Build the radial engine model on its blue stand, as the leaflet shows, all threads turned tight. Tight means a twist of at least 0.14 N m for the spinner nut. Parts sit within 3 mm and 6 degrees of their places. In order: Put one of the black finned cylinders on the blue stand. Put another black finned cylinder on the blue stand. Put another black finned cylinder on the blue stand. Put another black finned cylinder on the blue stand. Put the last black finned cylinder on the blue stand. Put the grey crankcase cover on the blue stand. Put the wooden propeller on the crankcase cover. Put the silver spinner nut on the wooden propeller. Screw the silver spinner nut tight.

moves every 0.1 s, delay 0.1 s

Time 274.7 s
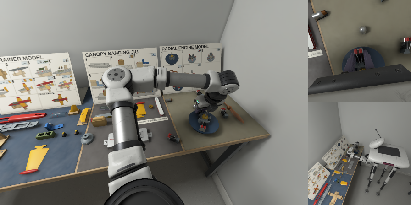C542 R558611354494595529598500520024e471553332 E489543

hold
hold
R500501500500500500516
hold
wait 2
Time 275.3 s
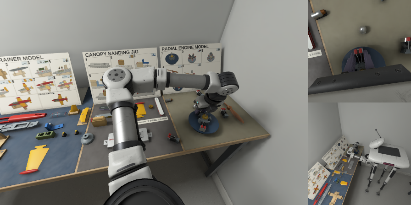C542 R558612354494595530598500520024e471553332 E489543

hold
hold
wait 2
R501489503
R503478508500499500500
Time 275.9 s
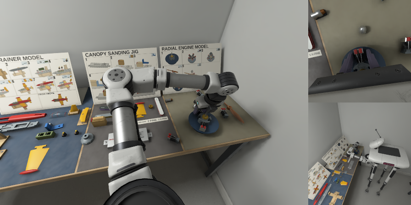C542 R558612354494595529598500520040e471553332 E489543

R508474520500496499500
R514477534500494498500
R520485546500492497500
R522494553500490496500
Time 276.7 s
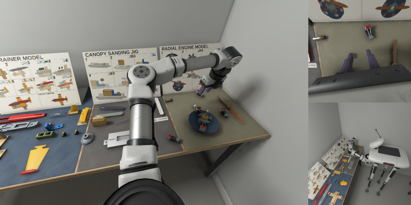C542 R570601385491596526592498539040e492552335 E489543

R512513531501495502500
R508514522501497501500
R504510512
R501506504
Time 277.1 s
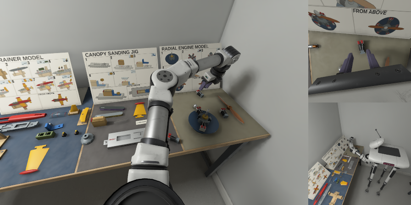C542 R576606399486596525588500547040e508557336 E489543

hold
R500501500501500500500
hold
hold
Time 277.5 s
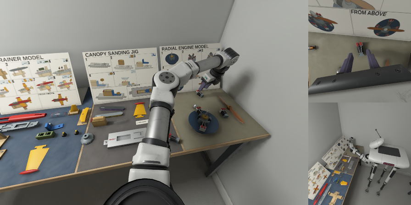C542 R576608400486595526588500547040e508558336 E489543

hold
R499510503
R498521507
R496528509
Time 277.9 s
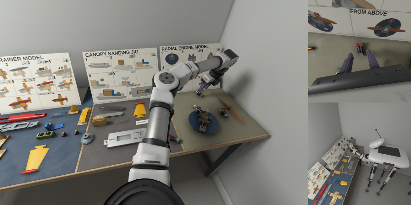C542 R576609400486595527588500547040e508559336 E489543

R496528507
R497521506
R498514504
R499507502
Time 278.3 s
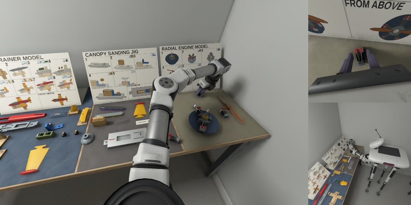C542 R574621404486595526588500547040e508564337 E489543

hold
hold
R500500500500500500460
hold
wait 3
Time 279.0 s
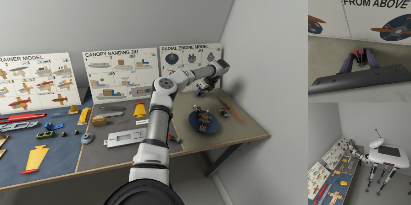C542 R574622404486595527588500547039e508565337 E489543

hold
hold
hold
R500488499500503500500
R501475497499507500500
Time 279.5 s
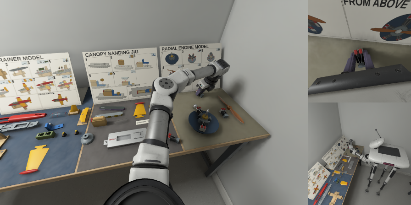C542 R574622404486595526588500547024e508565337 E489543

R501462492497516499500
R501457485497525498500
R499461475497531497500
R499471466498534497500
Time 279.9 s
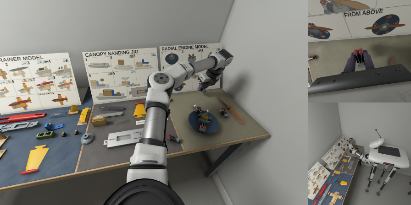C542 R575608401493596526596499527024e502558336 E489543

R499485460500535498500e458496498
R499495457501535499500e461503498
R498500456500534501500e469505498
R497502455499535502500
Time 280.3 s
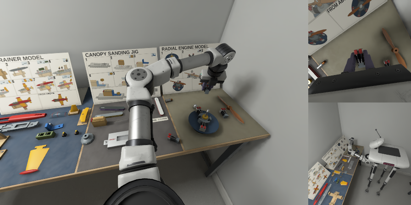C542 R574600385510596526597496477024e485555335 E489543

R497503453499535502500
R497503451500534501500
R498503452501531499500
R498504455501526498500
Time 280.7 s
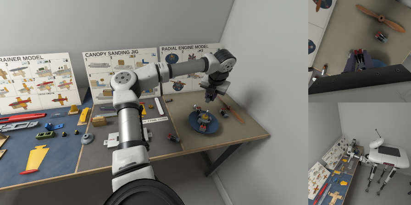C542 R573600368518596520578499437024e474557334 E489543

R498505463500519498500
R498506472500512499500
R499505484500506499500
R500504493
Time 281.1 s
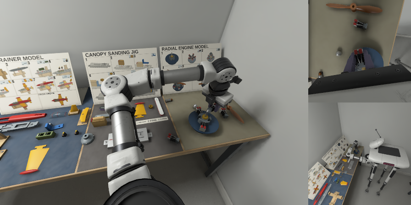C542 R571602349526595514551499414024e467561333 E489543

hold
hold
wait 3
R500501500
R500503500
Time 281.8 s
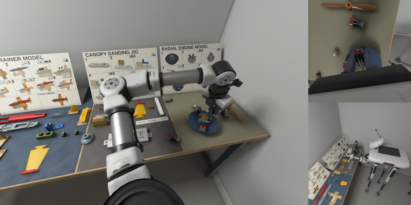C542 R571603347527595514549498413024e466561333 E489543

R500504500500501500500
R500505500
R500505500
R500506500
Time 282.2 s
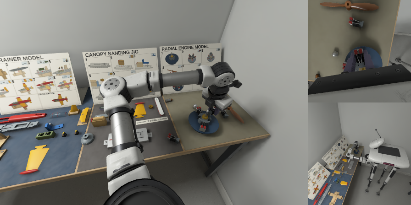C542 R571604347527595513549498413024e466562333 E489543

R500506500
R500505500
R500505500
R500505500
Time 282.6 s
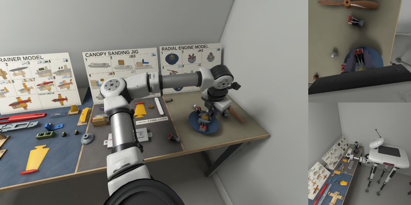C542 R571607347527595513549498413024e466563333 E489543

R500505500
R500505500
R500505500
R500505500
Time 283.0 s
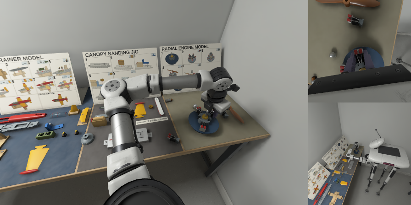C542 R572609347527595513549498413024e466564333 E489543

R500505500
R500506500
R500504500
hold
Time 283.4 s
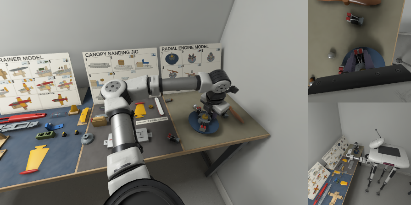C542 R572611347527595513549498413024e466565333 E489543

hold
R500501500500500500516
hold
hold
hold
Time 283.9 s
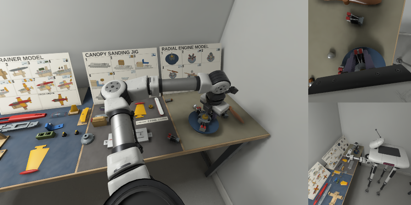C542 R571612347527595513549498413032e466566333 E489543

hold
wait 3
R500490500
R501481501500499500500
R507481502500495501500e511490502
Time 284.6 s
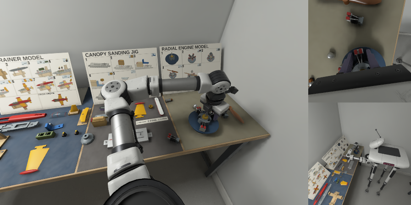C542 R571611347527595513549498413040e466565333 E489543

R514486505499489501500
R520492507498480502500
R522496508498472502500
R522499508499469502500
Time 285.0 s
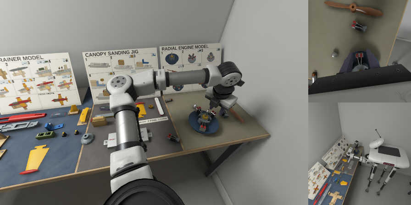C542 R577604349523596516562498422040e474560334 E489543

R521501509500469502500
R520502508501469501500
R520503508502469500500
R520503508503469500500
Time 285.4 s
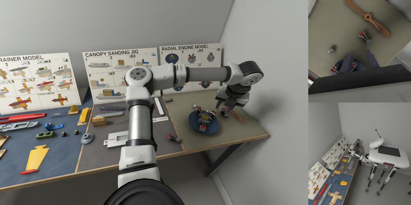C542 R586605353511597523591500458040e489553335 E489543

R521504508503472500500
R519505507503478499500
R515506505503485499500
R509505503502492499500
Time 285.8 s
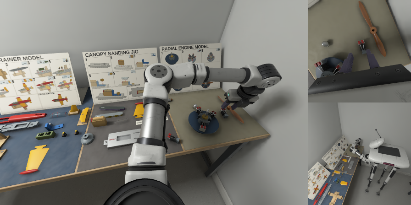C542 R594606356500596529600501497040e504551335 E489543

R504504501
R501502501500500500500
R500501500
hold
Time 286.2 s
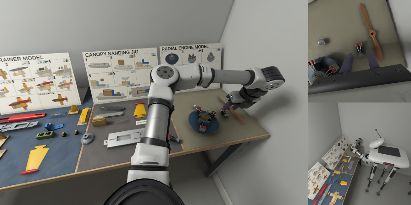C542 R597608357499595531600500504040e507552334 E489543

hold
hold
R499510503
R499521506
R499527508
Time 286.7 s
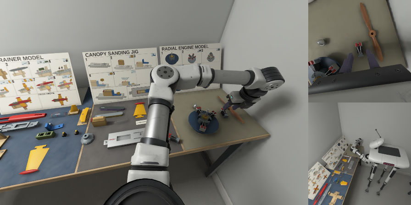C542 R597609357499595531600500504040e507553335 E489543

R499526508
R499520507
R500514505
R500507502
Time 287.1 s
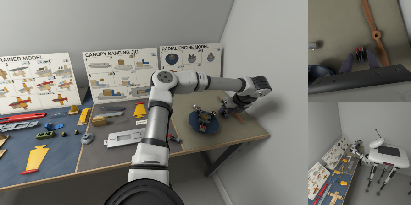C542 R596620361499595530600500504040e507558336 E489543

hold
hold
R500500500500500499460
hold
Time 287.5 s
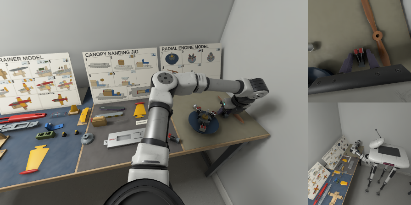C542 R596622361499595530600500504040e507559336 E489543

hold
hold
hold
hold
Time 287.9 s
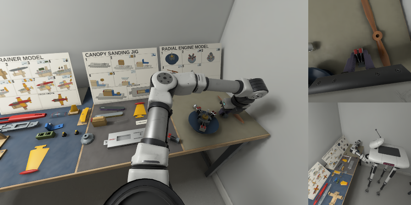C542 R596622361499595530600499504024e506559336 E489543

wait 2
R500488500
R500477500500501500500
R499472499499503501500
R497474497498507502500
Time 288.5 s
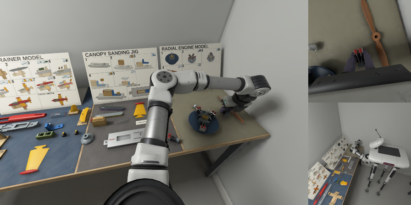C542 R596617361500595531600499503024e506557336 E489543

R494477494496516503500
R491480490494525505500
R489485487493530505500
R488489487494532504500e482503502
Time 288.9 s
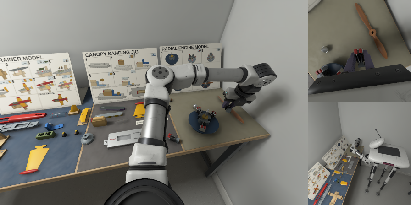C542 R594607359502597525598503481024e503553335 E489543

R488492487494533503500e481507503
R488494487494533503500e484509503
R488495487495533502500e484508502
R488495487495534501500
